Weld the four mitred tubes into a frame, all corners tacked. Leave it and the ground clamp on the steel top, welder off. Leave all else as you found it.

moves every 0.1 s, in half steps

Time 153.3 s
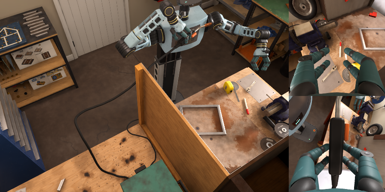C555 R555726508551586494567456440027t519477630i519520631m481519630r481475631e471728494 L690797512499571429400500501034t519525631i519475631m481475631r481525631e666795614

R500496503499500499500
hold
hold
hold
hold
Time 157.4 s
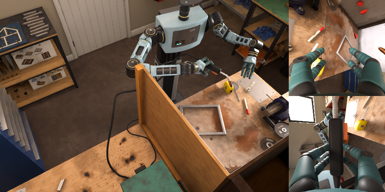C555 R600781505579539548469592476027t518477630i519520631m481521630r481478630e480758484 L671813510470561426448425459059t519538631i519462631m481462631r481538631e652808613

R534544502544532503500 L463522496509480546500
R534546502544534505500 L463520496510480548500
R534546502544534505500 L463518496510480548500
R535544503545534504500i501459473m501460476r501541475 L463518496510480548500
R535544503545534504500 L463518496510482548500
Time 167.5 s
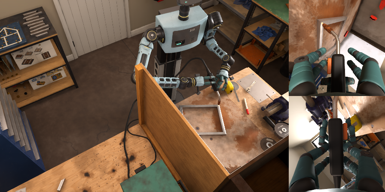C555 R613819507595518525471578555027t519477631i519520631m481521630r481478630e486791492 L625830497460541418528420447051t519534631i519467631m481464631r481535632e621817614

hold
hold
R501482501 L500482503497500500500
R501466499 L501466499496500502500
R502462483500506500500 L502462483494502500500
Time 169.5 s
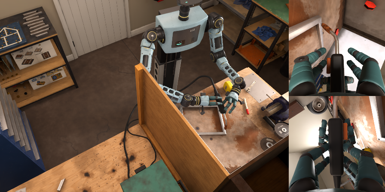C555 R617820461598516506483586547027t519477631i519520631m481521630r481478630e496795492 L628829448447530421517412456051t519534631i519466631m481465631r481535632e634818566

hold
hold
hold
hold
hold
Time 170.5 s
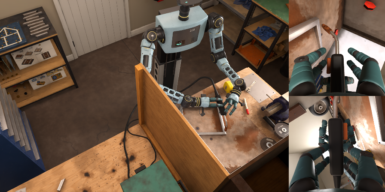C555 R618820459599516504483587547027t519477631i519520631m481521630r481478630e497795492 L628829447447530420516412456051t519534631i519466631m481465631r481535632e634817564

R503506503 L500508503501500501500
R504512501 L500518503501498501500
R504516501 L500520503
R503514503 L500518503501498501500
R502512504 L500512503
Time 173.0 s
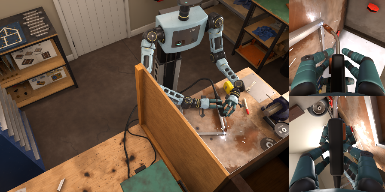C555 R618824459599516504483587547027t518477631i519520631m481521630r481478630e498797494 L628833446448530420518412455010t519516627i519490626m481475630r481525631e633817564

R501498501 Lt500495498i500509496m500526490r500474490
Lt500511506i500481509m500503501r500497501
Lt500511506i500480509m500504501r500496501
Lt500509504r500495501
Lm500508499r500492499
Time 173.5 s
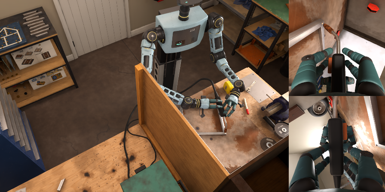C555 R618824459599516504484587547027t518477631i519520631m481521630r481478630e499797494 L628833447448530420518412455023t519521631i519481630m481471632r481528632e633817564

Lm500511498r500491498
Lm500512498r500490498
Lm500513498r500489498
Lm500514497r500488497
R503496506 L502498504m500515497
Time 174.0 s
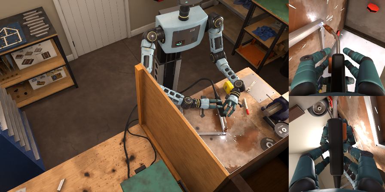C555 R618824459599517504483587547027t518477631i519520631m481521630r481478630e499797494 L628833447448530420518412455027t519522631i519478631m481472632r481527632e633817564

R505496507 L503498508m500515496r500487497
R506496508 Lm500516496r500486497
R505498507 Lm500516495r500485496
Lm500517495
L500498503m500517495r500484495
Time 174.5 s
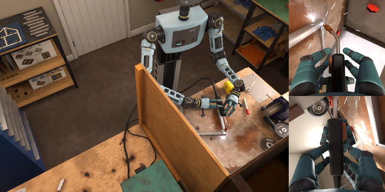C555 R619824460599517504483587547027t518477631i519520631m481521630r481478630e499797494 L629833447448530420518412455027t519522631i519478631m481474632r481526632e633818564

Lm500517495r500483495
Lm500518495r500483495
Lm500519494r500482495
Lr500482494
Lm500520494r500481494
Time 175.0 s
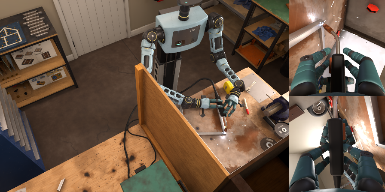C555 R619824460599517504483587547027t518477631i519520631m481521630r481478630e499798494 L629833447448530420518412455027t519522631i519478631m481475632r481526632e633818564

Lm500520493
Lr500480494
Ri499459472m499461479r499540477 Lm500521493r500479493
R500496503
R499496501 L497498503m500522492r500478493
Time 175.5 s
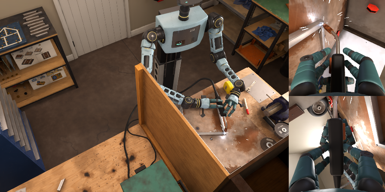C555 R619824460599517504483587547027t518477631i519520631m481521630r481478630e499798494 L629833447448530420518412455027t519522631i519478631m481475632r481525632e633818564

Lr500478492
Lm500523492r500477492
L499498501r500476492
Lm500524491r500476491
Lr500475491
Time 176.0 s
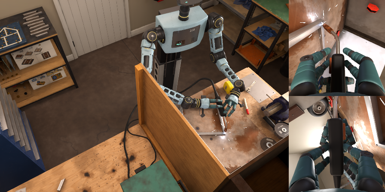C555 R618824460599517504483587547027t518477631i519520631m481521630r481478630e499797494 L628833447448530420518412455027t519522631i519478631m481475632r481525632e633818564

Lm500525491
Lt500506500i500495500m500512497r500488497
Lt500512500i500488500m500487500r500513500
Li500488500
Lm500487499r500514500
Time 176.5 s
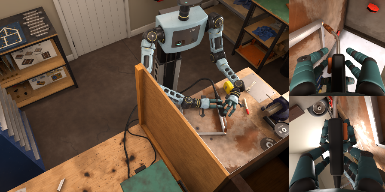C555 R618824459599517504483587547027t518477631i519520631m481521630r481478630e499797494 L628833447448530420518412455045t519532631i519470631m481467632r481533632e633817564

Lm500493499r500506500
Lm500500499r500499499
Lm500504500r500496499
Lm500505500
Lr500497500
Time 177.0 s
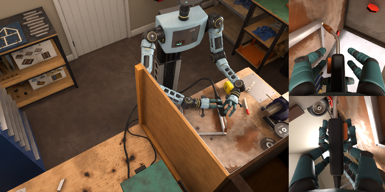C555 R618824460599517504483587547027t518477631i519520631m481521630r481478630e499797494 L628833447448530420518412455052t519534631i519466631m481464631r481536631e633817564

hold
Lr500499500
hold
hold
R500476503 L499476504
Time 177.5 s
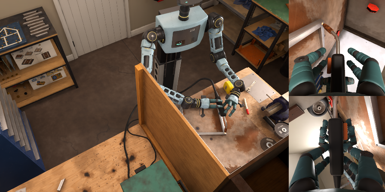C555 R618824460599517504483587547027t518477631i519520631m481521630r481478630e499797494 L628833447448530420518412455052t519534631i519466631m481466631r481534631e633817564

R502454504 L499456504499498501500
R509442505501506499500 L506442505499500501500
R516444509501508499500 L513444507499504501500
R533458514501514499500 L529458510499510499500
R549474521501518499500 L543474512499516499500
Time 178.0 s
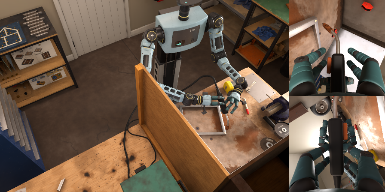C555 R620816460599516502485587547027t518477631i519520631m481521630r481478630e497793491 L630825447446530421517412455052t519534631i519466631m481466631r481534631e636817564

R563486523500522497500 L556488516498520496500
R568494527501524496500 L560494517500520497500
R552496521 L546496515500516497500
hold
R512496508501508499500
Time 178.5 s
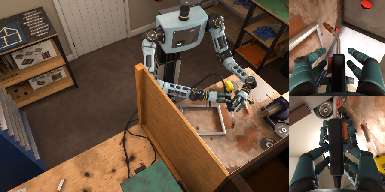C555 R631814463599514492492587548027t518477631i519520631m481521630r481478630e504793490 L639823450438530427511412454052t519534631i519466631m481466631r481534631e643813560

L500498503
hold
hold
B500499499
B496496490
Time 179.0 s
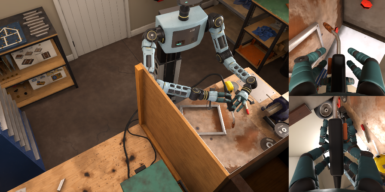C555 R631814464599514491492587548027t518477631i519520631m481521630r481478630e504793490 L639823450438531428510412454052t519534631i519466631m481466631r481534631e643813560

B488489474
Ri499459472m499461479r499540477 B479481456
B473474443
B470471435
B469471433
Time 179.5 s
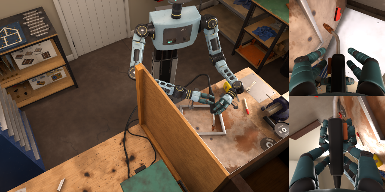C555 R598814460596514475500587549027t518477631i519520630m481521630r481478630e476793506 L604823445427531439502412453052t519534631i519466631m481466631r481534631e625813554

B471474438
B476479450
B484485466
B493493484
hold
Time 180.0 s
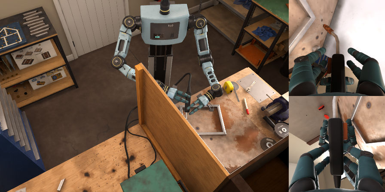C555 R565814463590514459508587548027t518477630i519520631m481521630r481478630e453793527 L568823447419531451495412453052t519534631i519466631m481466631r481534631e607812550

hold
Ri499458472m499461479r499540477
Ri499458472m499461479r499540477
Ri499458472m499461479r499540477
Ri499458472m499461479r499540477
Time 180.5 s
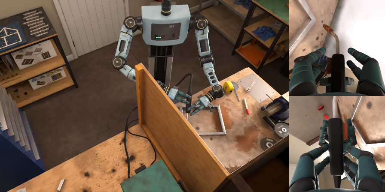C555 R567814462590514460508587548027t518477630i519520631m481521630r481478630e454792526 L570823446419531451495412453052t519534631i519466631m481466631r481534631e608813550

Ri499458472m499461479r499540477
Ri499458472m499461479r499540477
Ri499458472m499461479r499540477
Ri499458472m499461479r499540477
Ri499458472m499461479r499540477
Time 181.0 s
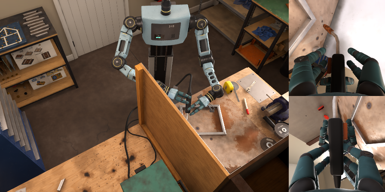C555 R567814462590514460508587548027t518477630i519520631m481521630r481478630e454792526 L570823446419531451495412453052t519534631i519466631m481466631r481534631e608813550

Ri499458472m499461479r499540477
Ri499458472m499461479r499540477
R499506501499496499500i499458472m499461479r499540477 L499508501
R494526500499492499500i499458472m499461479r499540477 L496528499
R491538498499492499500i499458472m499461479r499540477 L493538499
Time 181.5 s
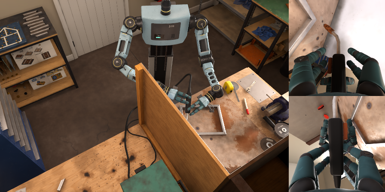C555 R566815462591514460507587548027t518477630i519520631m481521630r481478630e454794527 L570824446419531451495412453052t519534631i519466631m481466631r481534631e607813550

R492532500i499458472m499461479r499540477 L494532500500498500500
Ri499458472m499461479r499540477
Ri499458472m499461479r499540477
Ri499458472m499461479r499540477
Ri499458472m499461479r499540477
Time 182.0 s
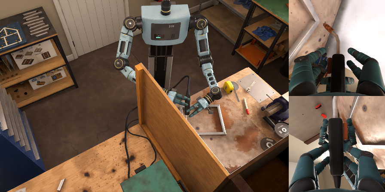C555 R565820462592514464506588548027t518477630i519520631m481521630r481478630e456799530 L569829446419530450496412453052t519534631i519466631m481466631r481534631e606813550

Ri499458472m499461479r499540477
Ri499458472m499461479r499540477
Ri499458472m499461479r499540477
Ri499458472m499461479r499540477
Ri499458472m499461479r499540477
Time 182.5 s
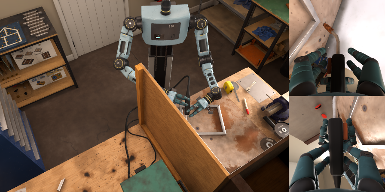C555 R565820462592514463506588548027t518477630i519520631m481521630r481478630e456799530 L569829446419531450496412453052t519534631i519466631m481466631r481534631e606813550

Ri499458472m499461479r499540477
R500496503i499458472m499461479r499540477
Ri499458472m499461479r499540477
Ri499458472m499461479r499540477
Ri499458472m499461479r499540477
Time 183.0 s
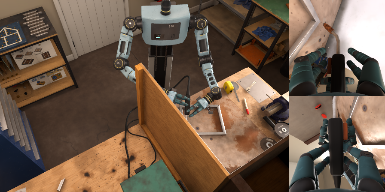C555 R565820462592514463506588548027t518477630i519520631m481521630r481478630e456799530 L569829446419531450496412453052t519534631i519466631m481466631r481534631e606813550

Ri499458472m499461479r499540477 L499500504
R499504504i499458472m499461479r499540477 L499506504497500500500
R499514504i499458472m499461479r499540477 L499516504496500502500
R499522504i499458472m499461479r499540477 L499520504
R499522504i499458472m498461479r499540477 L499520504
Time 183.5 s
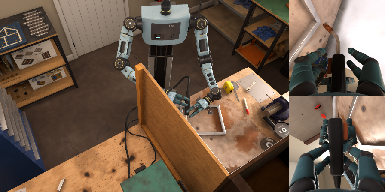C555 R565822462592514464506588547027t518477630i519520631m481521630r481478630e457800531 L569831446419529450496411454052t519534631i519466631m481466631r481534631e606813550

R499518504i499458472m498461479r499540477 L499516504
R499512504i499458472m498461479r499540477 L499514504
Ri499458472m498461479r499540477
R499502504i499458472m498461479r499540477
Ri499458472m498461479r499540477
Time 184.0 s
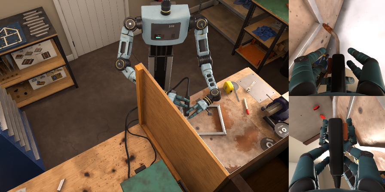C555 R565825462592514463506588548027t518477630i519520631m481521630r481478630e458802533 L569834446419529449496411455052t519534631i519466631m481466631r481534631e605813550

Ri499458472m498461479r499540477
Ri499458472m498461479r498540477
R500496503i499458472m498461479r498540477
Ri499458472m498461479r498540477 Lt500495500i500505500m500505500r500495500
Ri499458472m498461479r498540477 Lt500488500i500512500m500512500r500488500
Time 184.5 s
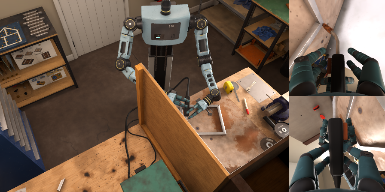C555 R565825462592514463506588548027t518477630i519520631m481521630r481478630e458802533 L569834446419529450496411455051t519534631i519466631m481466631r481534631e605813550

Ri499458472m498461479r498540477 Lt500496500i500504500m500504500r500496500
Ri499458472m498461479r498540477 Lt500491498i500515496m500516496r500485496
Ri499458472m498461479r498540477 Lt500484494i500528489m500531489r500471489
Ri499458472m498461479r498540477 Lt500475489i500539480m500543479r500459479
R499496501501502499500i499458472m498461479r498540477 Lt500483492i500527486m500537482r500463482
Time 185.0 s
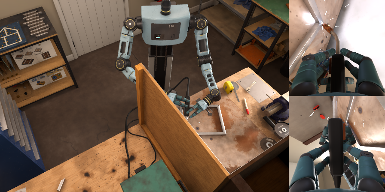C555 R565825462592514464506588548027t518477630i519520631m481521630r481478630e458802533 L569834446419529449496411455000t519511626i519496623m481475630r481525630e605813550

Ri499458472m498461479r498540477 Lt500497499i500506497m500531486r500469486
R499496501503504497500i499458472m498461479r498540477 Lt500512507i500479510m500503501r500497501
Ri499458472m498461479r498540477 Lt500513506i500478510r500496501
Ri499458472m498461479r498540477 Lm500505501r500495501
R500498506t501527488i499458472m498461479r498540477 Lt500504501i500491503r500492500
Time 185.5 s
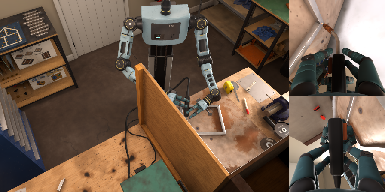C555 R565825462592513463507587548027t518477630i519520631m481521630r481478630e458802533 L569834446419529450496411454024t519521631i519481630m481471632r481528632e605813550

Ri499458472m498461479r498540477 Lm500510499r500490499
Ri499458472m498461479r498540477 Lm500511498r500489498
R500498503i499458472m498461479r498540477 L500498500m500513498r500489498
R501496501i499458472m498461479r498540477 Lm500514497r500488497
Ri499458472m498461479r498540477 Lm500515497r500488497
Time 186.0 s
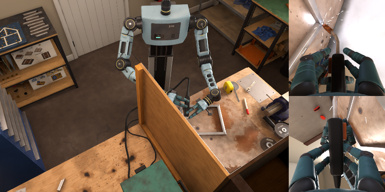C555 R565825462592513462507587548027t519477630i519520631m481521630r481478630e459802533 L569834446419529450496411455028t519522631i519478631m481472633r481526633e605813550

Ri499458472m498461479r498540477 Lm500515496r500487497
Ri499458472m498461479r498540477 Lm500516496r500486496
Ri499458472m498461479r498540477 Lm500516495
Ri499458472m498461479r499540477 Lm500517495r500485495
Ri499458472m498461479r499540477 Lm500517495r500484495
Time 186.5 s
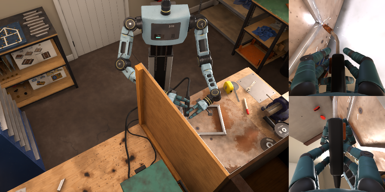C555 R565825461592513462507587548027t519477630i519520631m481521630r481478630e459802533 L569834446419529450496411455028t519522631i519478631m481474632r481526632e605813550

Ri499458472m498461479r499540477 Lm500517495
Ri499458472m499461479r499540477 Lm500518495r500483495
Ri499458472m499461479r499540477 Lm500518494
Ri499458472m499461479r499540477 Lm500519494r500482494
Ri499458472m499461479r499540477 Lr500481494
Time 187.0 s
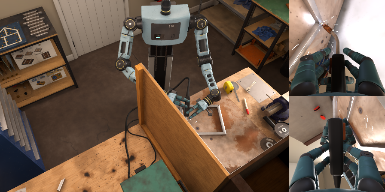C555 R565825461592513463507587548027t519477630i519520631m481521630r481478630e459802533 L569834446419529450496411455028t519522631i519478631m481475632r481526632e605813550

Ri499458472m499461479r499540477 Lm500519494r500480494
Ri499458472m499461479r499540477 Lm500520493r500480493
Ri499458472m499461479r499540477 Lr500479493
Ri499458472m499461479r499540477 Lm500521493r500478493
Ri499458472m499461479r499540477 Lr500478492
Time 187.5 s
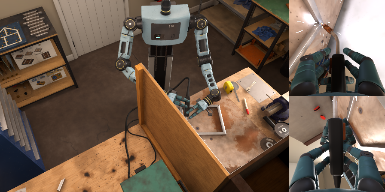C555 R565825461592513463507587548027t519477630i519520631m481521630r481478630e459802533 L569834446419529450496411455028t519522631i519478631m481475632r481526632e605813550

Ri499458472m499461479r499540477 Lm500522493r500477492
Ri499458472m499461479r499540477
Lm500523492r500476491
Lr500475491
hold
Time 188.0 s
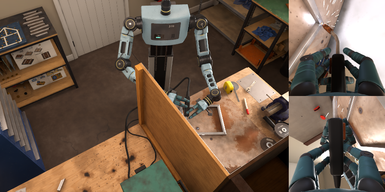C555 R565825462592513463507587548027t519477630i519520631m481521630r481478630e459802533 L569834446419529450496411454028t519522631i519478631m481475632r481526632e605813550

Lm500524492r500474491
Lm500524491r500474490
Lm500525491r500473490
hold
Lm500526491r500472489
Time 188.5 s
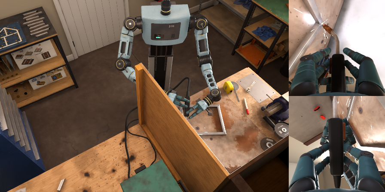C555 R565825462592513463507587548027t519477630i519520631m481521630r481478630e459802533 L569834446419529450496411454028t519522631i519478631m481475632r481526632e605813550

Lm500526490r500471489
hold
Lm500527490r500470488
hold
Lm500528489r500469487
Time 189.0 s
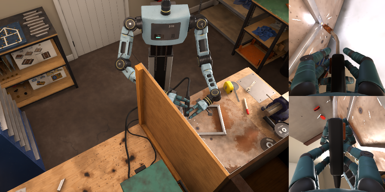C555 R565825462592513463507587548027t519477630i519520631m481521630r481478630e459802533 L569834446419529450496411454028t519522631i519478631m481475632r481525632e605813550

Lt500512500i500488500m500488500r500509500
Lm500487500r500513500
Lm500486500r500514500
Lm500490499r500511500
L497498503m500499500r500501500
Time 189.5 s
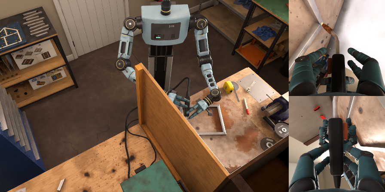C555 R565825461592513463507587548027t519477630i519520631m481521630r481478630e459802533 L569834446419529450496411454050t519534631i519467631m481462631r481538632e605813550

Lm500503500r500497500
Li500499500m500505500r500495499
hold
hold
hold
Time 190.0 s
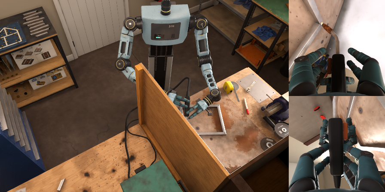C555 R565825462592513463507587548027t519477630i519520631m481521630r481478630e459802533 L569834445419529449496411455052t519534631i519466631m481465631r481534631e605813550

R499480504 L499478504501502499500
R500464508503500500500 L500462508
R498456523503498503500 L500456524501500499500
R497458541503494503500 L497462544504496501500
R493470564504492504500 L496474570504492504500
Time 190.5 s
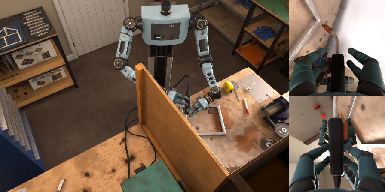C555 R565820464592515464505587549027t519477630i519520631m481521630r481478630e454797530 L569829448419530450496412453052t519534631i519466631m481465631r481534631e606814552

R490480584506490505500 L494486589505488507500
R488488595507488507500 L494492601506486508500
R490490599509486508500 L494498606507486510500
R490492599510484507500 L496498608507486510500
R490492599510484507500 L496500608506486511500
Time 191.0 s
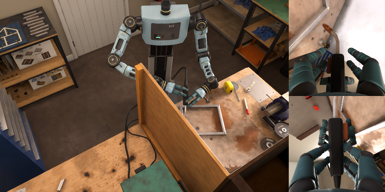C555 R563817481594521472497585552027t519477630i519520631m481521630r481478630e444788527 L568827466423529444504414449052t519534631i519466631m481465631r481534631e606821573

R491492601509484508500 L496500608506486511500
R491492601509486508500 L494500606506486511500
R491492601509486508500 L494498606507486510500
R493492599509484508500 L494500606507486510500
R493492599509484508500 L496500608507486510500
